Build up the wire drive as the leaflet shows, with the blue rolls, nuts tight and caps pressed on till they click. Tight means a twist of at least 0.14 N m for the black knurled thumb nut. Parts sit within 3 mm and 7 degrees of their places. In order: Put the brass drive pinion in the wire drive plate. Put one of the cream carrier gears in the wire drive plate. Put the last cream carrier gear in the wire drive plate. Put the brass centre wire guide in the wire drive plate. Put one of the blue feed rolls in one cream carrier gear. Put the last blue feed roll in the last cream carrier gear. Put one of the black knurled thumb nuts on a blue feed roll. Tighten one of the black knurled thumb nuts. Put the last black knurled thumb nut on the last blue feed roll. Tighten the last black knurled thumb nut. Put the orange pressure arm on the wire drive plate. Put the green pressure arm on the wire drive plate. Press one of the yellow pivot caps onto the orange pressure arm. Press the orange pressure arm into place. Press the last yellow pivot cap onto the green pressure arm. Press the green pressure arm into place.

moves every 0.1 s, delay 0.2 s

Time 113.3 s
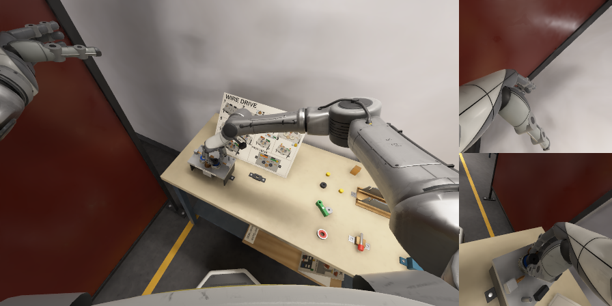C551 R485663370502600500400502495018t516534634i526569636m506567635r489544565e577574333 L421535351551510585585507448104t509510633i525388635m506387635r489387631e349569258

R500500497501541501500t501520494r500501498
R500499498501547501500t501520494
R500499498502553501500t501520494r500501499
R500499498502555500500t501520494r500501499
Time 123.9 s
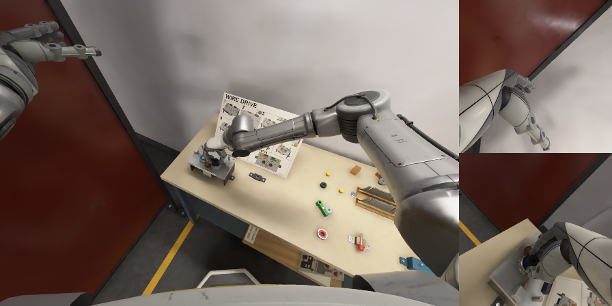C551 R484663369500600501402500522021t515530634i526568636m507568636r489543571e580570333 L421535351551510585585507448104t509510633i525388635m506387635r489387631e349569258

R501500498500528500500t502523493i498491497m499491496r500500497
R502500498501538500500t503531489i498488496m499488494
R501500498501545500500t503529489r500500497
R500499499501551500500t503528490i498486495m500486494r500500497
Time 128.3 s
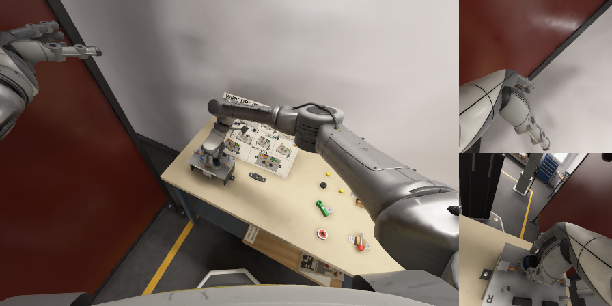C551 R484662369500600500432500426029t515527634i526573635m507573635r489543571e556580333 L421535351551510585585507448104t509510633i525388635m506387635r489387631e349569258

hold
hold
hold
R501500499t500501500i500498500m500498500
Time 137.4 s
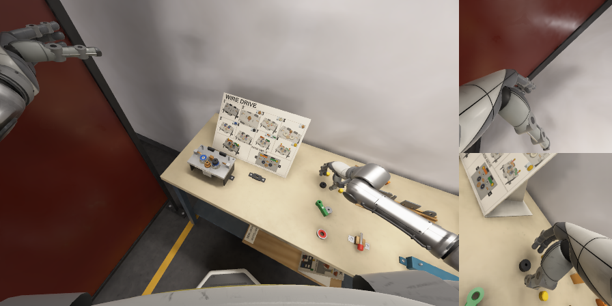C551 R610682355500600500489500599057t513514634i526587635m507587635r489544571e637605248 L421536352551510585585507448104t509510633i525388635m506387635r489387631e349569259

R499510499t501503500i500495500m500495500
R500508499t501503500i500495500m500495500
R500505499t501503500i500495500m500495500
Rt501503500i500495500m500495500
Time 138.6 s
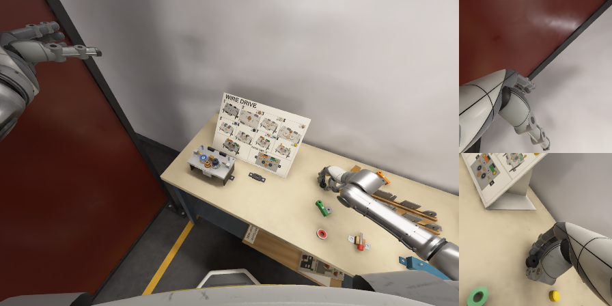C551 R610690355500600500490500600023t515528634i526568635m507568636r489544571e633610248 L421536352551510585585507448104t509510633i525388635m506387635r489387631e349569258

Rt501507498i499496498m500497498r500500499
Rt501516496i499493497m500494496r500500497
Rt502519495i499492497m500493496
Rt501518496r500500497
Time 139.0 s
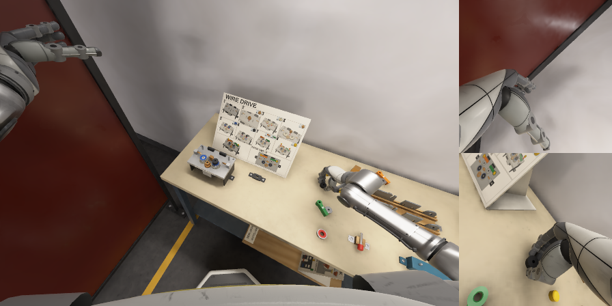C551 R610690355500600500490500600021t515528634i525566635m507565636r489544571e633610248 L421536352551510585585507448104t509510633i525388635m506387635r489387631e349569259

R499492498t501518495i498491497m499492497r500500497
R499481496500501500500t501518495r500500497
R495471488500503500500t501518495i498490497r500500497
R486467475500504500500t501519494m500491496r500501497
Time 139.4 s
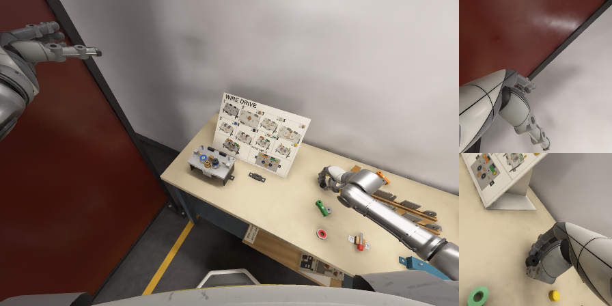C551 R610689355500600500490500600019t515530634i526566635m507565635r489544567e633610248 L421536352551510585585507448104t509510633i525388635m506387635r489387631e349569258

R478468464500505500500t501520494r500501497
R471472459500505500500t501520494r500501497
R465476459499505500500t501519494i498489496r500501498
R460480461499505500500t501519494
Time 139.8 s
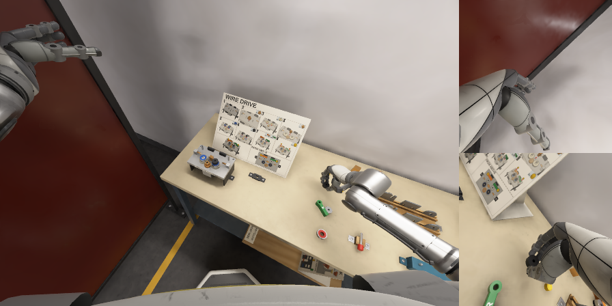C551 R605676346500600501496499600018t515530634i526566635m506564635r489545563e636607239 L421536352551510585585507448104t509510633i525388635m506387635r489387631e349569258

R456482466499505500500t501519494r500502499
R452484470499505500500t501520494
R448485475499505500500t501520494i498490497e475526497
R445486480500505501500t501520494e470530505
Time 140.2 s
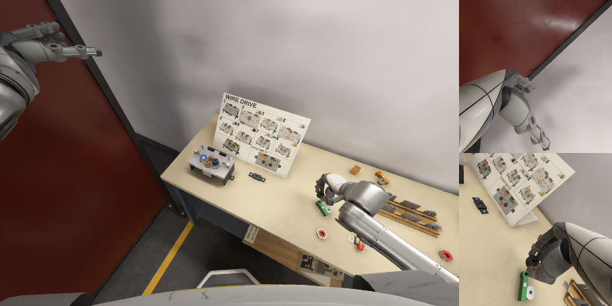C551 R589667331500600501503499600018t515530634i526565635m507564635r489546561e631612228 L421536352551510585585507448104t509510633i525388635m506387635r489387631e349569259

R443488486500505501500t501520494e463534513
R442489492499505500500t501519494
R442490498499504500500t501519494
R441490503499504500500t501520494
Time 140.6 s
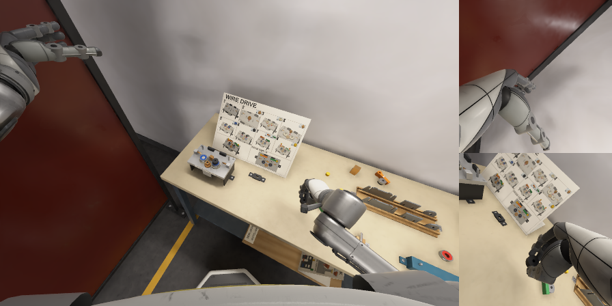C551 R568662323500600501510499599018t515530634i525566635m507564635r489547560e619624228 L421535352551510585585507448104t509510633i525388635m506387635r489387631e349569259

R441492508499505500500t500519494
R442492513500505500500t500519494e444523540
R444493517500505500500t500519494e445516541
R446493520500505501500t500519494e445511540
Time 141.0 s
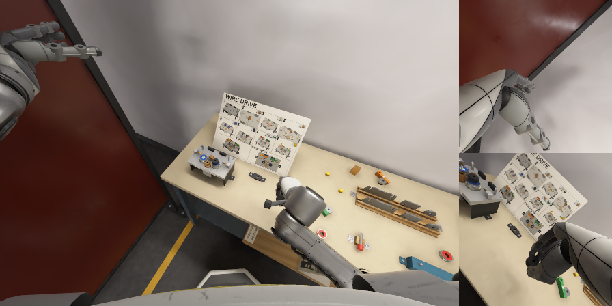C551 R544658324500600500517500598018t515531634i525566635m507564635r489547560e598638239 L421536352551510585585507448104t509510633i525388635m506387635r489387631e349569259

R448494523499505501500t500519494e445506539
R450494526500504500500t500519494e447502538
R451495528500504500500t500519494e449497537
R452495530500505501500t500519494e451493536
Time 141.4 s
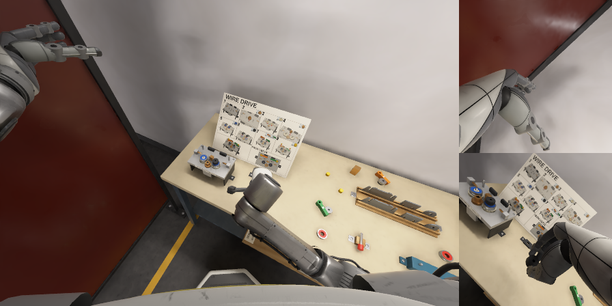C551 R521655332500600500525500597018t515531634i525566635m507564635r489547560e575643256 L421536352551510585585507448104t509510633i525388635m506387635r489387631e349569259

R453495533501505501500t500519494i499489496e453489535
R455496535501505501500t500519494e457485536
R457497537501505501500t500519494e468479545
R459498538501505501500t500519495e479472554
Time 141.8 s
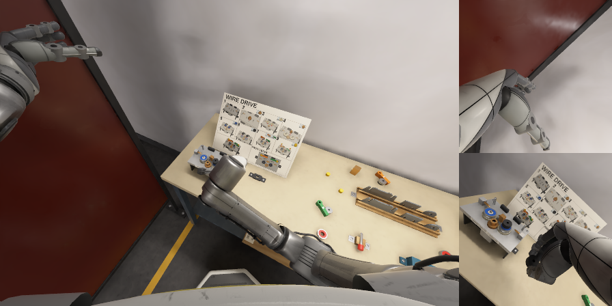C551 R501654345500600500531500595018t515531634i526566635m507564635r489547560e555641270 L421536352551510585585507448104t509510633i525388635m506387635r489387631e349569259

R461500541501505500500t500519494e483466558
R464501543500505501500t500520494e482461557
R469502541500505501500t500520494m500492497e482460549
R474504537501505502500t500520494e482462540
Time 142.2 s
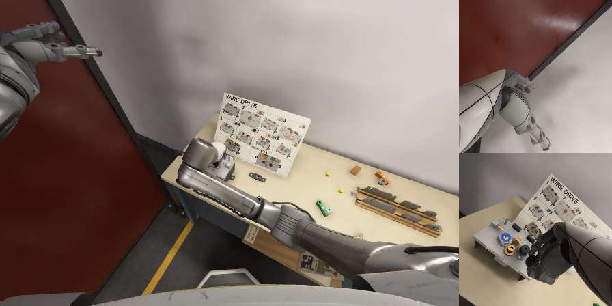C551 R483654361501600500538500592018t515530634i527565635m507564635r489547560e544630291 L421536352551510585585507448104t509510633i525388635m506387635r489387631e350569259

R483508527501504502500t500520494e486470528
R492512515501503502500t500520494m499491496e494480518
R499512507501502501500t500520494e499489510
Rt500520494
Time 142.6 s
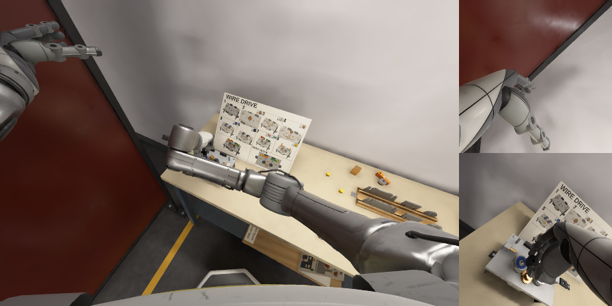C551 R472656376501600500545500589018t515530634i527565635m507565635r489547560e536615307 L421536351551510585585507448104t509510633i525388635m506387635r489387631e350569258

Rt500520494
Rt500520494
Rt500520494
Rt500520494
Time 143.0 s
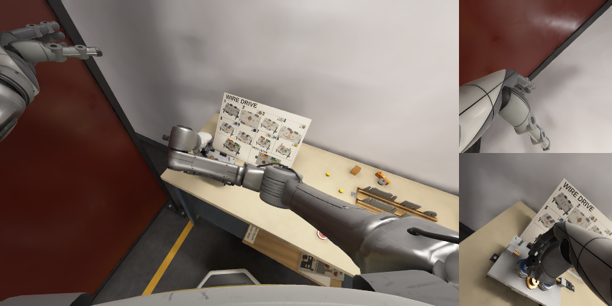C551 R471659378501600500546499589018t515530634i527565635m506564635r489547560e536612310 L421536351551510585585507448104t509510633i525388635m506387635r489387631e350569259

Rt500520494
R503500498t500520494
Rt500520494i497490497
Rt500520494
Rt500520494
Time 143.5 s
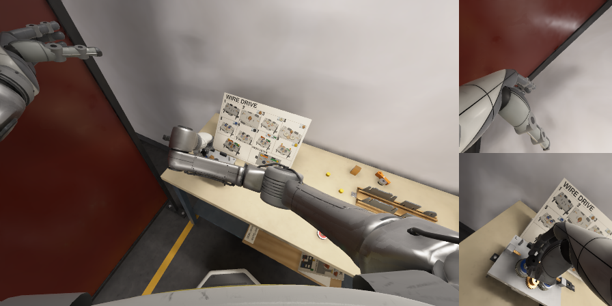C551 R471660378500600500546500589018t515530634i527565635m506564635r489547560e536612309 L421536351551510585585507448104t509510633i525388635m506387635r489387631e350569258

Rt500520494
Rt500520494i498489496m500492497
R501500498t499520494
R500502498t499519494e499495504
R500504498t499520494e500494506
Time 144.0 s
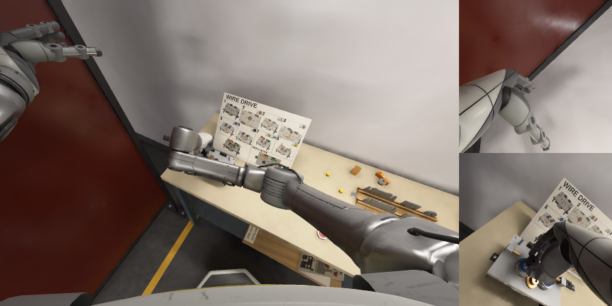C551 R471660378500600500546500589018t515530634i526566636m506564635r489547560e537613309 L421536351551510585585507448104t509510633i525388635m506387635r489387631e350569258

R501504499t499520494e500494506
R502504499t499520494e499497503
R502503499t499520494
R501502499t499520494
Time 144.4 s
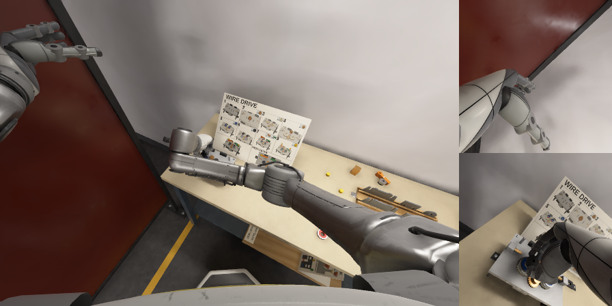C551 R471662377500600500547499589018t515530634i526565635m506564635r489547560e537611311 L421536351551510585585507448104t509510633i525388635m506387635r489387631e350569258

Rt499520494
Rt499520494
Rt499520494
Rt499520494
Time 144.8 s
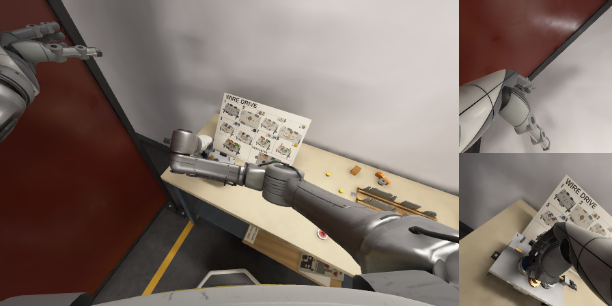C551 R471663377500600500546499589018t515530634i526565635m506564635r489547560e537611311 L421536351551510585585507448104t509510633i525388635m506387635r489387631e350569259

Rt499520494
R501500499500504500500t499520494
R502500498499523500500t499520494e476483507
R502500498500541500500t499520494e460469511
R501500499500533500500t499520494
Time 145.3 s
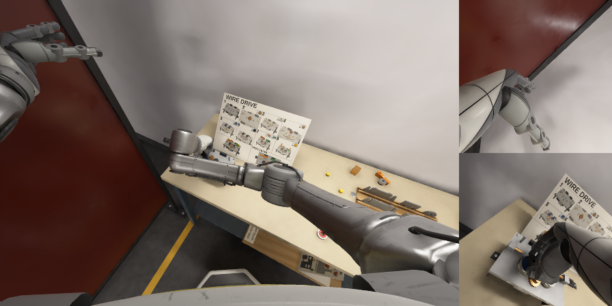C551 R471663377500600500551500586018t515530634i526565635m506564635r489547560e536611311 L421536351551510585585507448104t509510633i525388635m506387635r489387631e349569259

R501499499500514500500t499520494i498490497
Rt498520494
Rt498520494
Rt499515496i499492498m500494498
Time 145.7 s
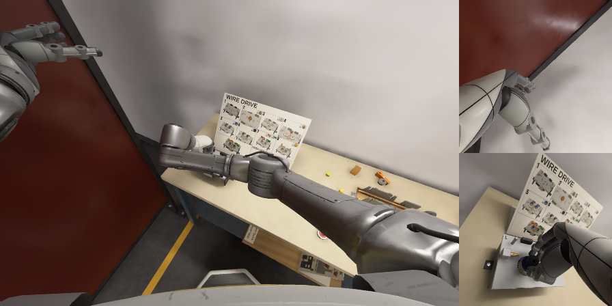C551 R471663377500600500578500562018t515530634i526565635m506564635r489547560e527604314 L421536351551510585585507448104t509510633i525388635m506387635r489387631e350569259

R501499499t499505499i500497499m500498499e498495503
R501498499t500499500i500501500m500501500e499493505
Re499493506
R501497499500497500500i499501500m500501500e504493508
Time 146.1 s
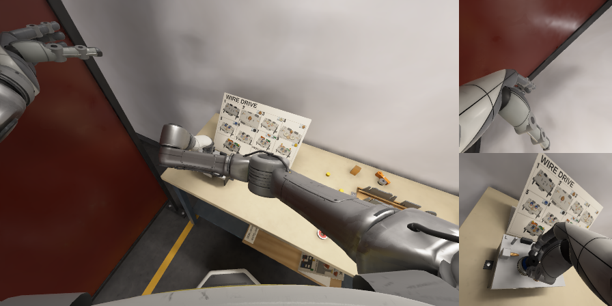C551 R471663377500600500578500562020t515529634i526565636m506565636r489547560e526603314 L421536351551510585585507448104t509510633i525388635m506387635r489387631e350569259

R501496499500480500500t500500499i500501500m500501500e526491517
R502497499500461500500t500498500i500503500m500503500e546491522
R503499499499451500500t499496500i500504500m500504500
R503500498499449500500t499496500
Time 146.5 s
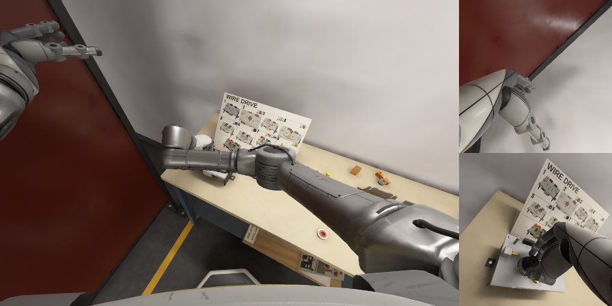C551 R471662377501600500566499575023t515528634i526567636m506567636r489547560e532600318 L421536351551510585585507448104t509510633i525388635m506387635r489387631e350569259

R501499498499448501500t500499500i500504500m500504500r500498503
R501498499499448501500t500502500m500504499r500499505
R501498499499448501500r500499506
R501499499499448502500t500503501m500501500r500499506e536475512
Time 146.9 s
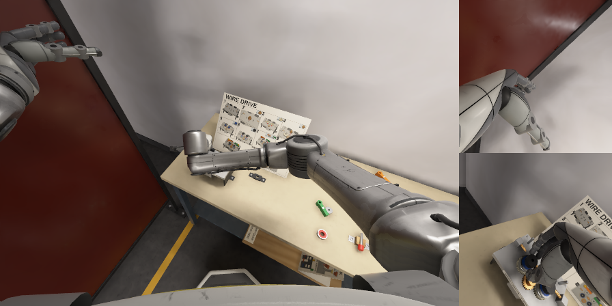C551 R471662377502600500499500600031t514524634i526572636m506571636r489546562e553597325 L421536351551510585585507448104t509510633i525388635m506387635r489387631e349569258

R501498499499449502500t500502500r500499505
R501498499499450502500r500498504e513458517
R501497499499457502500
R501497500499466502500
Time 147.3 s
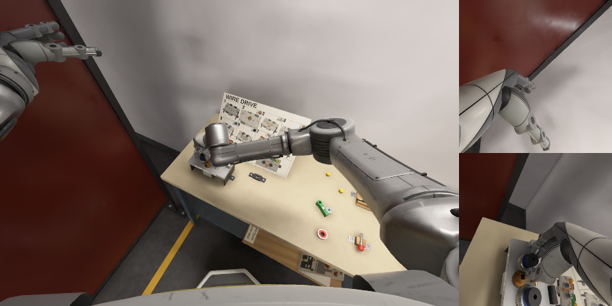C551 R471662376502600500433501574029t515528634i526573636m506573635r489544569e567587330 L421536351551510585585507448104t509510633i525388635m506387635r489387631e349569258

R501498499499471501500
R500497500500476501500
R501496502
hold
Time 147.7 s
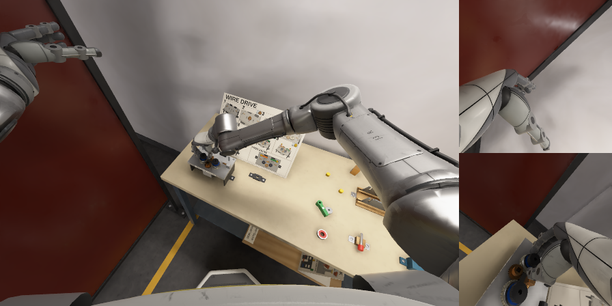C551 R471663376501600500406501534029t515528634i526573636m506573635r489543571e565569336 L421536351551510585585507448104t509510633i525388635m506387635r489387631e349569258

R502498498
hold
R501499498500499500500
Ri500498500m500499500
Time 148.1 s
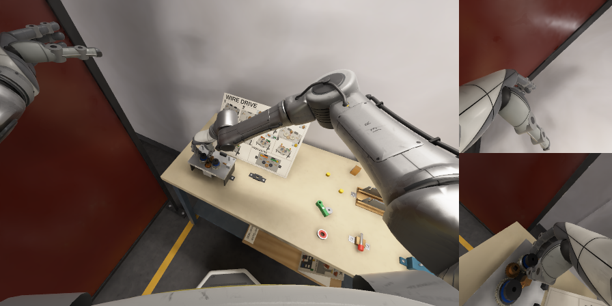C551 R471662377500600500404500528029t515528634i526573636m506573635r489543571e561562338 L421536351551510585585507448104t509510633i525388635m506387635r489387631e349569258

R500499497500500500500t501503501i500494500m500495500
R499499497500501500500i500494500
R500499497t501504500i500494500m500495500
Rt501506500i500500499m500495500
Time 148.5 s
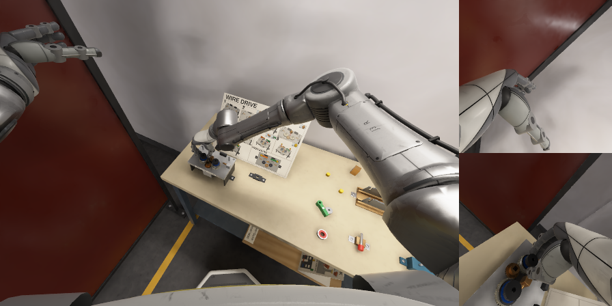C551 R471662377500600500404500527027t515528634i526572636m506572635r489543571e560561338 L421536351551510585585507448104t509510633i525388635m506387635r489387631e349569258

Rt500501500m500495500
R501500498500501500500t500504499i499495499m500499499
R500500496500509500500t501511496i499490498m500495497r500501498e512525495
R501500496500521500500t502517495i499490498m500493496r500500497e524548488
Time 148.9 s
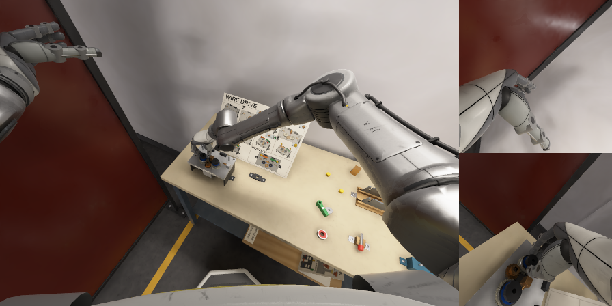C551 R470662377500600500404500528021t515531635i526570635m506567636r489543571e560562338 L421536351551510585585507448104t509510633i525388635m506387635r489387631e349569258

R502500498501529501500t502519495m500492497r500500497
R502499498501533501500t502520494i498491497m500491496r500500497
R501499498501542500500t502521493i498489497m500490496r500500497
R500500499501551500500t502520493r500500497e485544481
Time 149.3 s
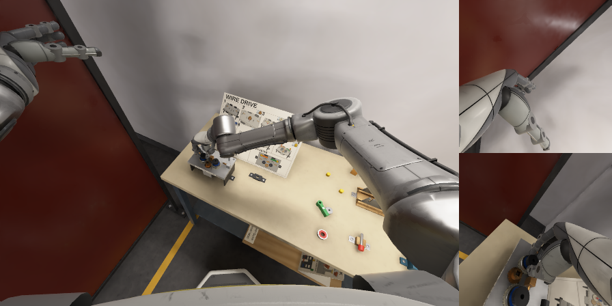C551 R470662376501600500417501555018t516532634i527567636m507567635r489543568e568576333 L421536351551510585585507448104t509510633i525388635m506387635r489387631e349569258

R500499499501556500500t502520493r500501497
R500499499501557500500t502520493r500501497e459529485
R500499499501557500500t502521493i497489496r500501497e450518489
R500499499501556499500t502521493
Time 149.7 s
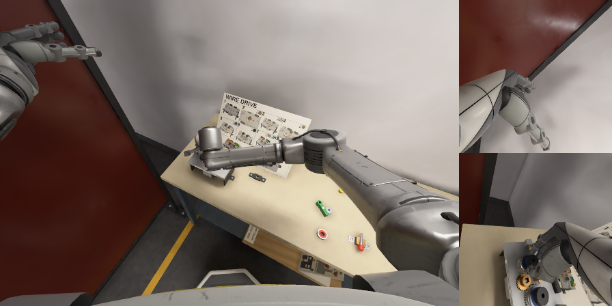C551 R470662377500600499473501596018t516532634i527567636m507567635r489544564e564594327 L421536351551510585585507448104t509510633i525388635m506387635r489387631e349569258

R500499499501556499500t502521493m499491496r500501498e437510484
R500499498501556499500t502522493e433501484
R500500498500557499500t502522493i498491497r500502499e431483490
R500499499500551499500t502522493e436470495
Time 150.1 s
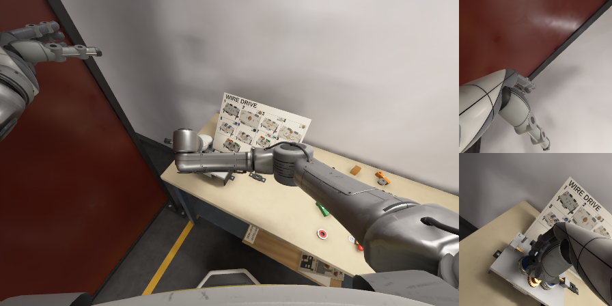C551 R470662377499600500550501586018t515531634i526566635m507566635r489545561e543601321 L421536351551510585585507448104t509510633i525388635m506387635r489387631e349569259

R501498499500532499500t502521494i498490497m500492497
R501498499t502522493
Rt502522493
R501499499501500499500t502521493
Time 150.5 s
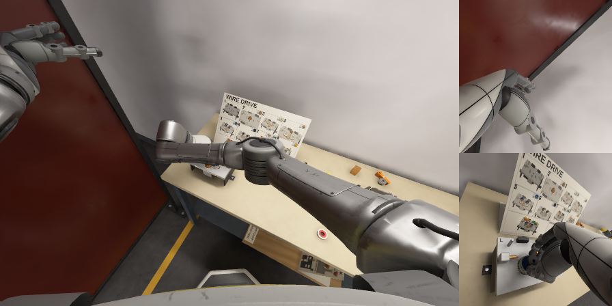C551 R471662377499600500590501544018t515532634i526566635m507566635r489547560e523594319 L421536351551510585585507448104t509510633i525388635m506387635r489387631e350569259

R501499499t502521493
Rt502521493
Rt501515496i499492498m500494498
R501498499t500504499i500498499m500498499e497494502
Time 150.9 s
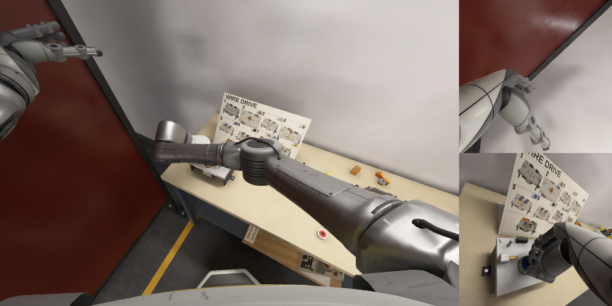C551 R470662377500600501590499544018t516532634i526566636m507566635r489547560e521593318 L421536351551510585585507448104t509510633i525388635m506387635r489387631e350569259

R501497499t500499500i500501500m500500499e498492504
R501497500m500501500e498492503
R501496500500496501500t500499500i499501500e503491507
R501496499500478500500m500501500e524487518
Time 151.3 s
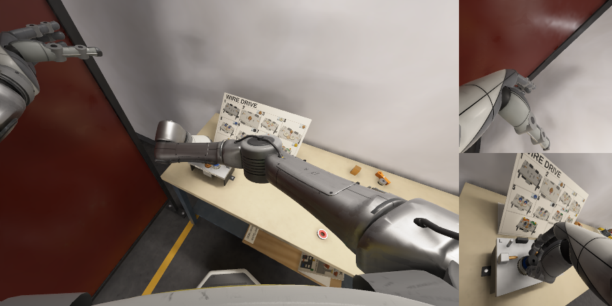C551 R471662377501600501590499544021t515530634i526568636m507567635r489547560e521592319 L421536351551510585585507448104t509510633i525388635m506387635r489387631e350569259

R501498499499460500500t500497500i500503500m500503500e543487523
R503499498499450500500i500505500m500505499r500498504
R502499498499449500500r500499505
R502499498499448501500r500499506
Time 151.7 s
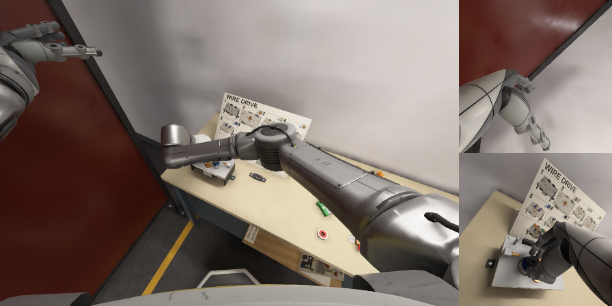C551 R471661377501600501567499574025t515528634i526570636m507570635r489547560e531588325 L421536351551510585585507448104t509510633i525388635m506387635r489387631e350569259

R501499499499448501500t500501500r500499506
R501499499499448501500e544483510
R501499499499448501500m500499501r500498504e537479509
R501498499499449501500
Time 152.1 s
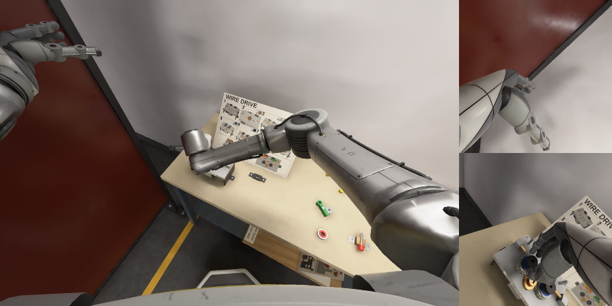C551 R470662377501600500501500600030t515527634i526573636m507574635r489545568e551583332 L421536351551510585585507448104t509510633i525388635m506387635r489387631e349569258

R501498499499448502500e522473508
R501498499499448502500
R501498500500453502500e492459510
R501497500500471502500
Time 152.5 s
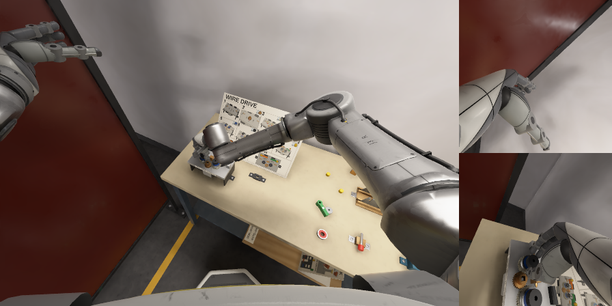C551 R470662376502600500433501575029t515528634i526573636m507573636r489543571e563573335 L421536351551510585585507448104t509510633i525388635m506387635r489387631e349569258

hold
hold
hold
R501500499t500502500i500497500m500497500
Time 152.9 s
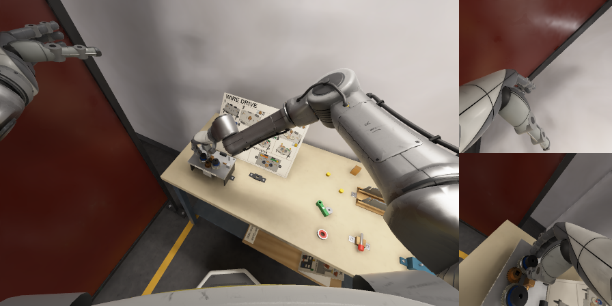C551 R471661377500600500412500547029t515528634i526573636m507573636r489543571e562562338 L421536351551510585585507448104t509510633i525388635m506387635r489387631e350569258

R500502499t501505500i500494500m500494500
Rt501505500i500494500m500494500
Rt501505500i500494500m500494500
Rt500501499i500498499m500498499
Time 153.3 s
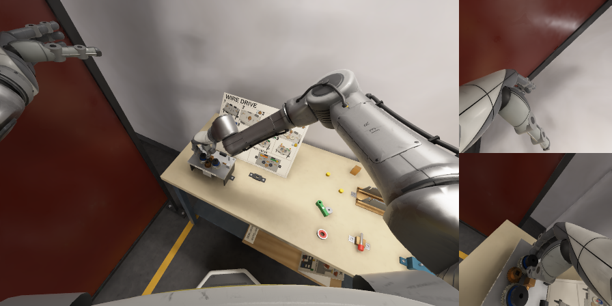C551 R470662377500600500412500548022t515530634i526569636m507569636r489543571e561562338 L421536351551510585585507448104t509510633i525388635m506387635r489387631e349569258

R501500498500503500500t501509498i499495499m500496498r500500499
R501500498500521500500t502517495i499492497m500493496r500500497
R501499498500540500500t502523493i498489497m499490496
R501499499500551500500t502522493r500500497e498543488
R500499499501554500500t502522493m499490496r500500497e480533490
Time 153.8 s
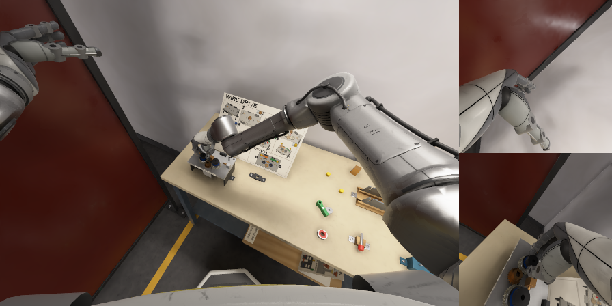C551 R470662377500600500418500557019t515531634i526567636m507567635r489543570e563566337 L421536351551510585585507448104t509510633i525388635m506387635r489387631e349569258

R500499499501555500500t502521493i498489496r500500497
R500499499501555499500t502521493r500500497e460525489
R500499499501554499500t502522493r500501497
R500499499501554499500t502522493r500501497e447519485
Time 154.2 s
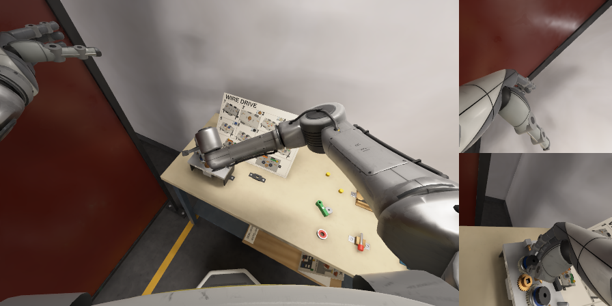C551 R470662377499600499478501598018t515532634i526567636m506566635r489543566e559581333 L421536351551510585585507448104t509510633i525388635m506387635r489387631e349569258

R500499499501554499500t502522493
R500499499500554499500t502522493r500501498e438509480
R501500499500554499500t502522493e433493483
R501499499500551498500t502522493r500501499e432478483
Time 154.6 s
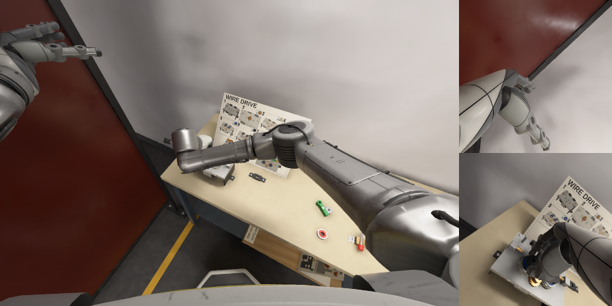C551 R470662377499600500543501590018t515532634i525566635m506566635r489544563e540590327 L421536351551510585585507448104t509510633i525388635m506387635r489387631e349569258

R500498499501533498500t502522493r499502499
R500498499501514499500t501522493
Rt501521493
Rt501521493
